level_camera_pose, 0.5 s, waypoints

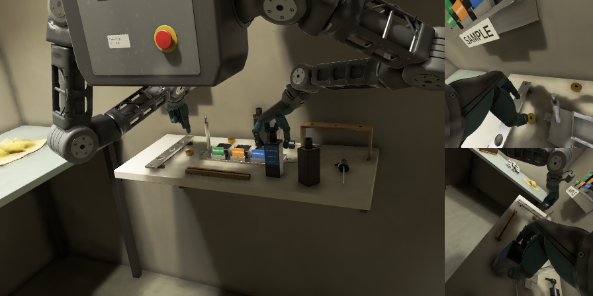R 109 442 1077, 0 100 0, -90 0 43, 63, tips 14 8 124, 24 86 125, 6 86 125, -10 40 66. L -173 437 1288, 16 99 6, 37 0 -93, 24, tips 15 -20 124, 15 -74 125, 6 -44 74, -10 -41 66. Base. Camera 545, -4 38 92, 100 10 0
R527611519500600500410500543063t500500500i500500500m500500500r500500500 L457609572516599506537500407024t500500500i500500500m500500500r500500500 B500500500

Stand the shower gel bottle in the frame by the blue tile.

R527611519500600500410500543050t501507500i500494500m500495500
